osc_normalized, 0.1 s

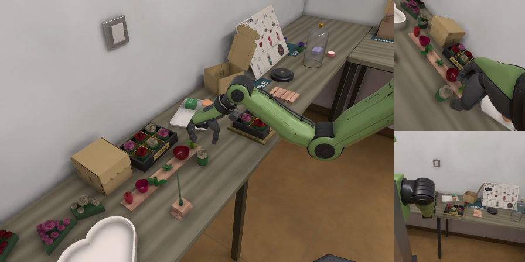R 635 -121 95, 1 1 -100, 100 9 1, 49, tips 15 14 124, 23 79 125, 6 79 125, -10 40 66. Base. Camera 384 555 723, 29 -72 -63, -94 -35 -4

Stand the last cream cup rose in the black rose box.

[0.001, 0.009, -0.003, 0.000, 0.001, 0.010, -0.03, 0.000, 0.000, 0.000, 0.000, 0.000, 0.000, 0.000, 0.000, 0.000, 0.000, 0.000, 0.000, 0.000, 0.000, 0.000]
